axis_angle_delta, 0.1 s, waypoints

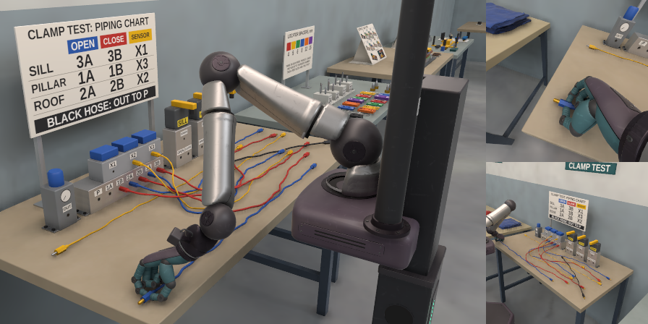R 377 367 -4, 1 42 -91, 100 -2 0, 1, tips 18 34 106, 19 58 107, 6 44 65, -10 41 58, -21 40 52. Base. Camera -227 1044 671, 45 -81 -37, -87 -49 2

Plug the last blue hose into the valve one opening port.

position: 0.7 -0.3 3.3; gripper: 0.0; thumb: 0.1 1.0 -0.5; index: 0.2 -0.9 -0.4; middle: 0.0 0.1 -0.3; ring: 0.0 0.1 -0.2; little: 0.0 0.1 -0.1
base: 0.0 0.0 0.0
